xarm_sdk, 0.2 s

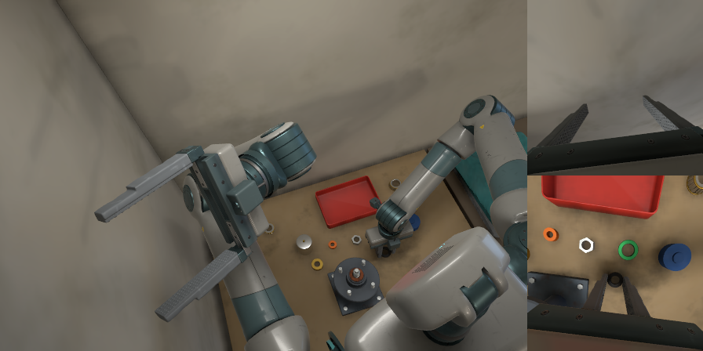R 376 -184 21, 0 0 -100, -22 -98 0, 36. L 238 322 946, -36 88 30, -60 3 -80, 128. Camera -9 212 1379, 53 -12 -84, -45 -88 -16
right.set_servo_cartesian([376.1, -183.7, 21.1, 179.9, 0.2, -12.6])
right.set_gripper_position(237)
left.set_servo_cartesian([237.7, 321.7, 946.5, -69.2, 31.1, 33.5])
left.set_gripper_position(850)

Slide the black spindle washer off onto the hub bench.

right.set_servo_cartesian([375.9, -183.3, 10.8, 180.0, 0.1, -12.7])
right.set_gripper_position(0)
left.set_servo_cartesian([237.9, 322.1, 946.4, -69.2, 31.1, 33.5])
